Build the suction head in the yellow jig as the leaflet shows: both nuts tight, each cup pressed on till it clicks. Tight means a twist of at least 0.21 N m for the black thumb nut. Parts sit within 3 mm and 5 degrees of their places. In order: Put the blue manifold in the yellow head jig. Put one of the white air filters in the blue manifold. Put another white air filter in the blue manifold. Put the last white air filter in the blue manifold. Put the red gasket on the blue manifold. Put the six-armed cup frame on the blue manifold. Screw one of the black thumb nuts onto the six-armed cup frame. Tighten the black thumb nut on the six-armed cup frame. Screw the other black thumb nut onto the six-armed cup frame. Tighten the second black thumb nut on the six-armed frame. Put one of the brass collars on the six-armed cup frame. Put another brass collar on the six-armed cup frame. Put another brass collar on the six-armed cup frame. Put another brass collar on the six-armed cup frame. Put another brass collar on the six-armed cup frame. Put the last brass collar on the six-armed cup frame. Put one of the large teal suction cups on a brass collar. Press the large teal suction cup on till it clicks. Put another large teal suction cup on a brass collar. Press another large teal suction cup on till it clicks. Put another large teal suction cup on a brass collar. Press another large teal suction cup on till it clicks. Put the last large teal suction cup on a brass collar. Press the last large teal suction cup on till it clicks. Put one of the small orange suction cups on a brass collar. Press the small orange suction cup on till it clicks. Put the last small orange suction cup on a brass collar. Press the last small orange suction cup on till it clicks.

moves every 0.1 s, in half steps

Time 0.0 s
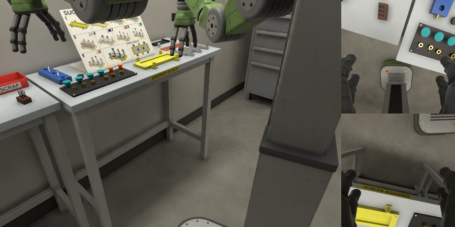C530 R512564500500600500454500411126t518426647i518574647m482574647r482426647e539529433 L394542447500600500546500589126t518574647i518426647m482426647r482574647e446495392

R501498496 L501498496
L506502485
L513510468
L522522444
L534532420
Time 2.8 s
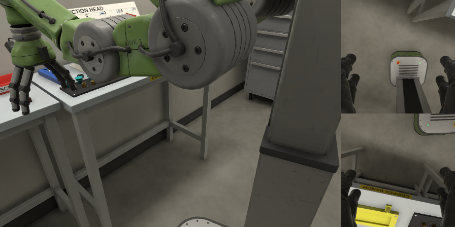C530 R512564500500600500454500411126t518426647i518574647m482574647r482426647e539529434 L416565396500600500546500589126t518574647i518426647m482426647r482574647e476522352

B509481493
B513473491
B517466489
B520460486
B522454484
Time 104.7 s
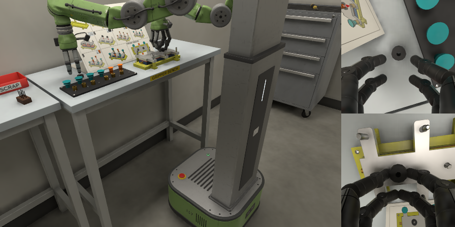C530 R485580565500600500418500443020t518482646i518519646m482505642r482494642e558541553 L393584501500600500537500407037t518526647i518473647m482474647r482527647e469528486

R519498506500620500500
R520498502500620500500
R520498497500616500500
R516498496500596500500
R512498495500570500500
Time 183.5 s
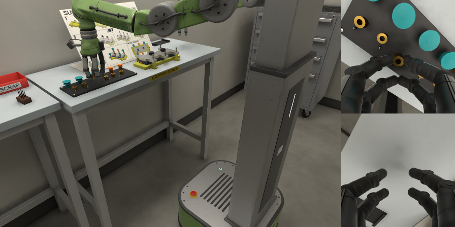C530 R516572617500600500494500400033t519476647i518525647m482524647r482476647e562526557 L423584480500600500508500600011t518514646i518486646m482494643r482506643e496528455

L527442522
L539446532
L553454547e522492509
L570462560e528500510
Re498498501 L583472572e532510511
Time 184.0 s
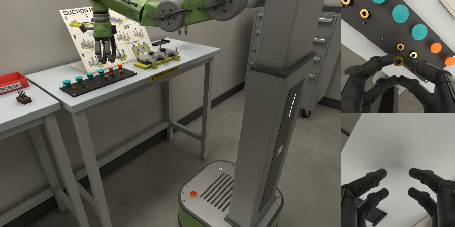C530 R516572617500600500494500400033t519476647i518525647m482524647r482476647e562526557 L436570492499600500508500600011t518514646i518486646m482494643r482506643e502525456

Re499494502 L591478581e532510511
L598486585
L600492587
L602496588
L602498588
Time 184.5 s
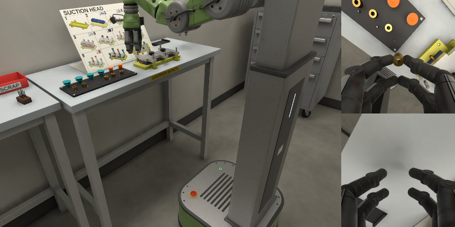C530 R516572617500600500494500400033t519476647i518525647m482524647r482476647e562526557 L461568515499600499508501600011t518514646i518486646m482494643r482506643e511527459

L602500588
L600500587
L600500587
L602500588e510496545
L602500588e513490549
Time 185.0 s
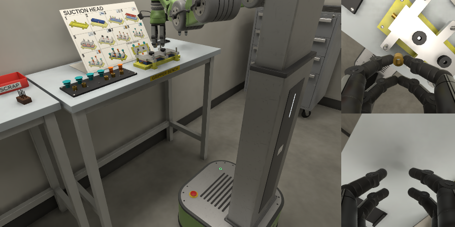C530 R516572617500600500494500400033t519476647i518525647m482524647r482476647e562526557 L487568538499600499508501600011t518514646i518486646m482494643r482506643e514527468

L600498587
L595502582
L588504576
L569514557
L542524535
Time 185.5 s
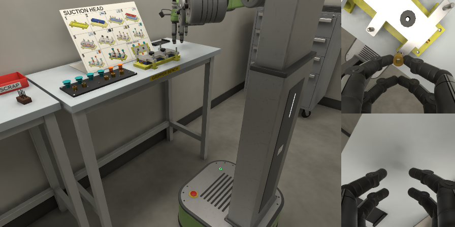C530 R516572617500600500494500400033t519476647i518525647m482524647r482476647e562525557 L508570557500600499508501600011t518514646i518486646m482494643r482506643e518526483

L521524514
L507512504
hold
hold
hold
hold
